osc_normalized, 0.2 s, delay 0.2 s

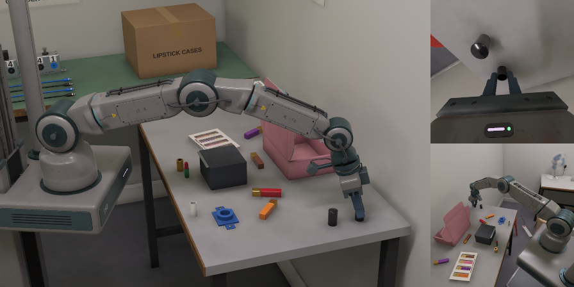R 829 0 30, 29 0 -96, 0 100 0, 24. Base. Camera 690 -1487 941, -14 89 -44, 99 14 -4

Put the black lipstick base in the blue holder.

[-0.065, -0.001, 0.115, 0.000, 0.000, 0.000, 0.65, 0.000, 0.000, 0.000]
